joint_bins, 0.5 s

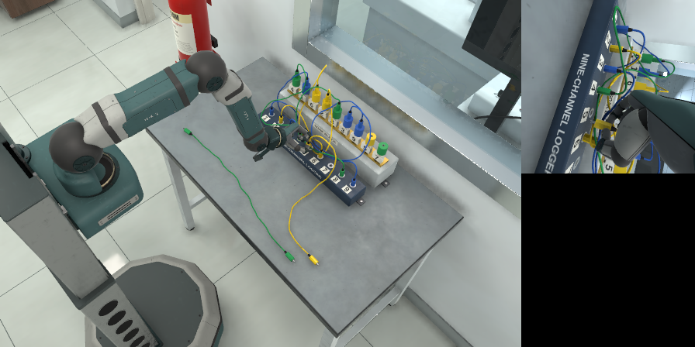R joints 13 72 93 -48 -67, 695 -169 890, 47 -67 -57, 82 57 0, 3, tips 17 34 106, 18 58 108, 7 45 63. Torso joints 805. Base. Camera -70 -766 2125, 38 42 -82, 73 -68 -1

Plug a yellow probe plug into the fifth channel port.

130 126 121 152 182 0 128 128 128 128 128 128 128 128 129 128 128 128 128
